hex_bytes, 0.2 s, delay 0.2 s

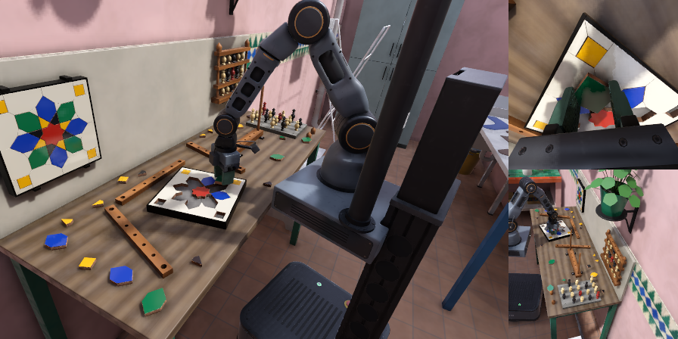R -49 505 816, 0 100 0, 55 1 -84, 42. Base. Camera 561, 5 50 87, 100 -10 0

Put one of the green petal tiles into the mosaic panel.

7F3801801800800800A9C800800800
